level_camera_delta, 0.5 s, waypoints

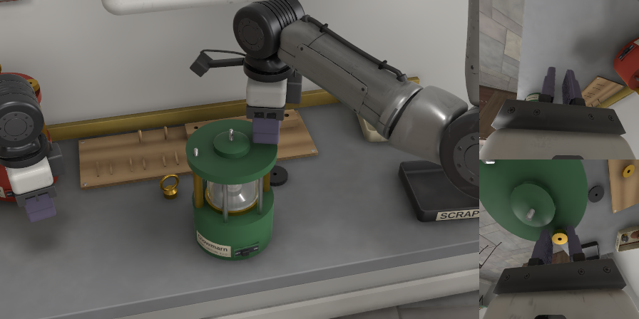R 39 585 754, 0 100 0, 11 0 99, 27. L -296 655 661, 0 100 1, -41 -1 91, 16. Base. Camera 786, 0 65 76, 100 0 0

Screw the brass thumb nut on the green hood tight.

R500499501501377500506 L500500501 B500500500
